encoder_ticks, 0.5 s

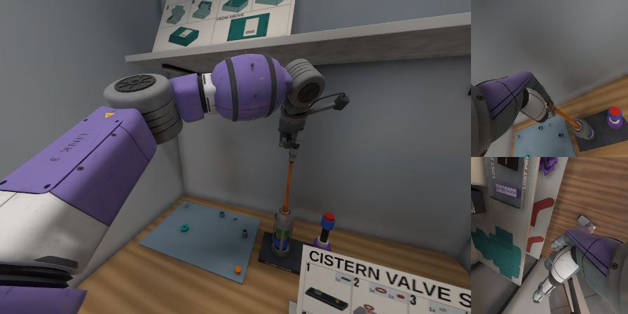R joints -22 30 -10 103 -100 42 -117, 140 -107 677, 11 99 -12, 17 -14 -97, 96, tips 15 -12 123, 21 106 124, 4 106 125, -13 107 122. L joints 147 32 -106 80 82 -83 69, 618 171 1205, 0 0 -100, -92 -39 0, 0, tips 16 -38 123, 17 -57 125, 7 -45 63, -10 -43 56. Torso joints 443. Base. Head 35 20. Camera 158 53 1368, 77 54 -34, 57 -82 0
1802,2390,1936,3224,911,2526,720,96,15,-12,123,21,106,124,4,106,125,-13,107,122,3724,2408,844,2963,2983,1101,2836,0,16,-38,123,17,-57,125,7,-45,63,-10,-43,56,443,0,0,2048,2446,2276

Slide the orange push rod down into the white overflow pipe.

1802,2391,1937,3226,910,2526,722,96,15,-12,123,21,106,124,4,106,125,-13,107,122,3677,2435,797,3043,2930,1166,2916,0,19,-52,118,19,-43,120,7,-45,63,-10,-43,56,443,0,0,2048,2446,2276
